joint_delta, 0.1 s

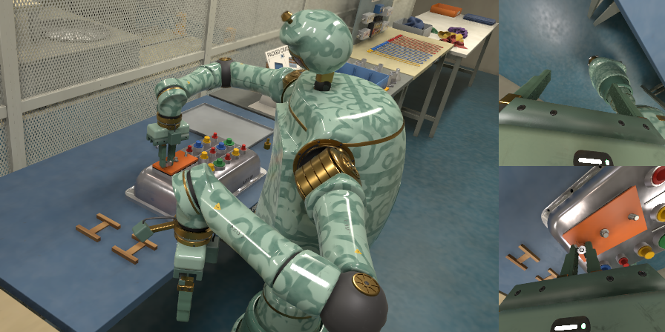R joints 81 50 -82 118 -136 112 83, 409 -210 128, -1 0 -100, -80 -61 1, 15. L joints 136 94 -121 136 136 -122 85, 294 383 211, 0 0 -100, 0 -100 0, 110. Torso joints 367. Base. Camera 280 1041 839, -8 -87 -48, -99 1 15

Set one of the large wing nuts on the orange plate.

R487498516501485520602531 L500500500501500500501500 B500500500
